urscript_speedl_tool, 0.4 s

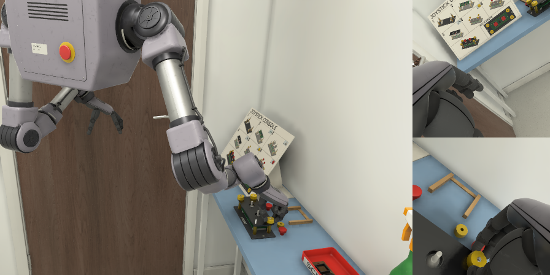R 247 621 990, -1 100 1, 97 1 26, 17, tips 15 31 124, 22 63 126, 5 63 125, -12 43 56, -28 39 51. L -373 465 1306, 0 100 0, -94 0 -34, 96, tips 15 12 123, 26 -105 124, 5 -106 125, -16 -106 122, -40 -102 103. Base. Camera 1484, 2 34 94, 100 -6 0

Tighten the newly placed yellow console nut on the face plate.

speedl(in_tool([0.000, 0.007, -0.001, -0.01, -0.02, 2.05]), a=5) # right
rq_move(250) # right
set_thumb([0.000, 0.000, 0.000]) # right
set_index([0.000, 0.000, 0.000]) # right
set_middle([0.000, 0.000, 0.000]) # right
set_ring([0.000, 0.000, 0.000]) # right
set_little([0.000, 0.000, 0.000]) # right
speedl(in_tool([0.000, 0.000, 0.000, 0.00, 0.00, 0.00]), a=5) # left
rq_move(0) # left
set_thumb([0.000, 0.000, 0.000]) # left
set_index([0.000, 0.000, 0.000]) # left
set_middle([0.000, 0.000, 0.000]) # left
set_ring([0.000, 0.000, 0.000]) # left
set_little([0.000, 0.000, 0.000]) # left
set_base([0.000, 0.000, 0.000])
